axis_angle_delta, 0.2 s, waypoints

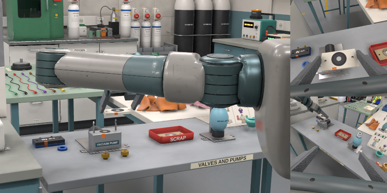R 535 -60 275, 44 74 -51, 85 -53 -3, 128. L 664 504 154, 67 27 -69, 37 -93 0, 109. Base. Camera -1016 413 568, 98 0 -22, 0 -100 2

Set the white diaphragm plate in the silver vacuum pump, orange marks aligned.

right position: 0.0 0.0 0.0; rotation: -0.38 0.88 -0.28 0.1
left position: -0.5 4.5 -1.3; rotation: 0.10 -0.02 0.99 3.0; gripper: 9.9
base: 0.0 0.0 0.0
